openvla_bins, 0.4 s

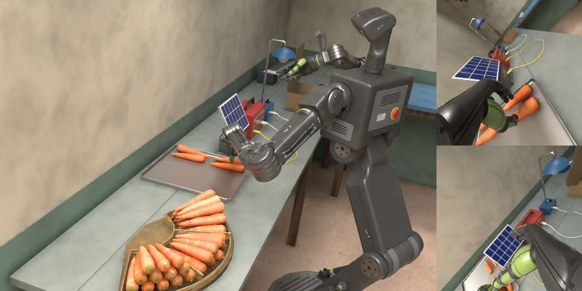R 272 -298 2025, -86 50 -11, -23 -19 95, 96, tips 15 -12 123, 21 106 124, 4 106 125, -13 107 122, -28 104 102. L 62 44 1981, -19 74 65, -31 58 -75, 33, tips 14 -23 124, 24 -71 125, 6 -71 125, -10 -41 66, -21 -39 59. Base. Camera 915, 9 -91 -41

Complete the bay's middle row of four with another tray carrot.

128 128 128 128 128 128 255 128 128 128 128 128 128 128 128 128 128 128 128 128 128 128 127 135 132 128 128 128 89 128 128 128 128 128 128 128 128 128 128 128 128 128 128 128 128 128 128
